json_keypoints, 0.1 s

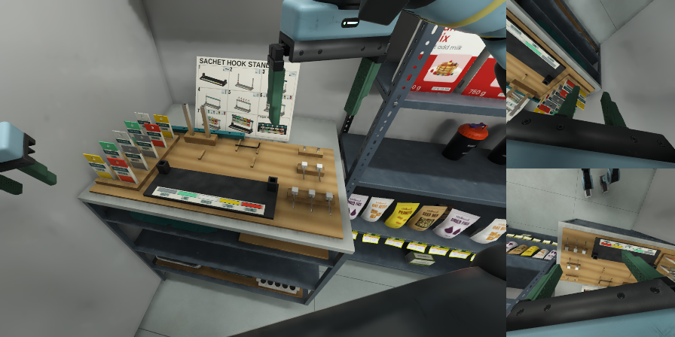R 397 -164 1235, 2 0 -100, 0 100 0, 110. L 476 312 1111, 32 6 -94, -21 98 -1, 40. Base. Head -13 45. Camera 160 -18 1378, 69 -16 -71, -22 -97 0
{"right": {"points": [394.9, -163.8, 1355.4, 397.1, -228.7, 1235.4, 397.0, -98.7, 1235.4]}, "left": {"points": [437.5, 304.5, 1223.9, 470.1, 341.4, 1110.4, 482.5, 282.3, 1110.7]}, "base": [0.0, 0.0, 0.000], "head": [-0.226, 0.783]}

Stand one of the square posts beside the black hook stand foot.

{"right": {"points": [398.6, -162.9, 1354.0, 399.4, -228.1, 1234.0, 399.3, -98.1, 1233.9]}, "left": {"points": [439.2, 303.9, 1222.2, 470.8, 341.1, 1108.5, 483.2, 281.9, 1108.7]}, "base": [0.0, 0.1, 0.000]}
